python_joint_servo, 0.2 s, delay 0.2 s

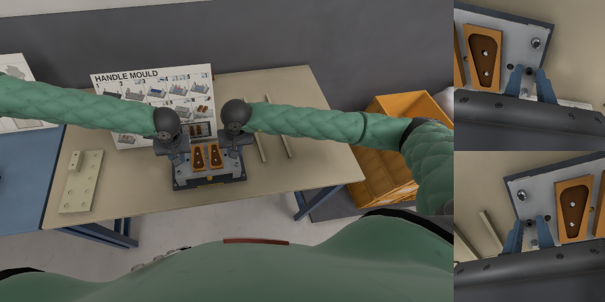R joints 42 42 -74 125 -129 95 76, 518 -98 958, 0 -1 -100, -1 100 -1, 24. L joints 82 39 -119 125 63 -68 -88, 519 103 957, 0 1 -100, 3 100 1, 24. Torso joints 912. Base. Head -9 60. Camera 130 -10 1654, 49 -8 -87, -15 -99 0
right.servo_j([0.741, 0.730, -1.297, 2.184, -2.248, 1.654, 1.333])
right.gripper.move(0.024)
left.servo_j([1.430, 0.673, -2.079, 2.183, 1.101, -1.179, -1.531])
left.gripper.move(0.024)
torso.move(0.912)
base.move(0.000, 0.000, 0.000)
head.move(-0.154, 1.041)

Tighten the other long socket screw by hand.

right.servo_j([0.882, 0.751, -1.455, 2.182, -2.192, 1.562, 0.514])
left.servo_j([1.315, 0.717, -1.948, 2.184, 1.071, -1.268, -0.698])
head.move(-0.153, 1.040)
